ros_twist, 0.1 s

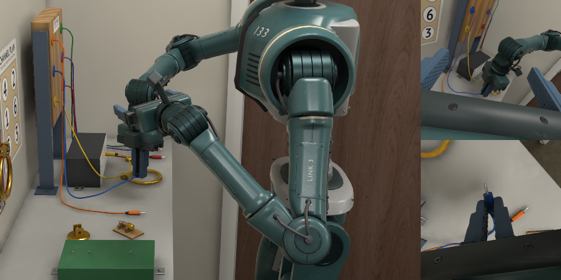R 384 -132 79, 1 1 -100, -82 58 0, 11. L 364 84 329, 42 -90 -7, -89 -43 17, 110. Base. Camera 307 1507 763, -6 -94 -34, -100 5 4

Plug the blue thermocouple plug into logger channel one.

right_twist: {linear: {x: 0.047, y: -0.092, z: 0.050}, angular: {x: -0.06, y: -0.02, z: 1.85}}
right_gripper: {position: 0.000}
left_twist: {linear: {x: 0.000, y: 0.000, z: 0.000}, angular: {x: 0.00, y: 0.00, z: 0.00}}
left_gripper: {position: 0.110}
cmd_vel: {linear: {x: 0.000, y: 0.000}, angular: {z: 0.00}}
